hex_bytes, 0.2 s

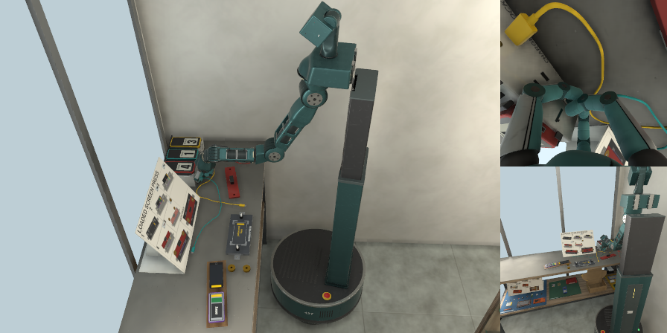R -309 1630 1631, -22 97 2, 46 12 -88, 16, tips 0 -11 135, -17 -10 120, -16 9 135. Base. Camera 1646, -3 69 72, 100 5 0

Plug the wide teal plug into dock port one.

7CE7D97F780F7D2804FE2800800800800800800800800800800800800
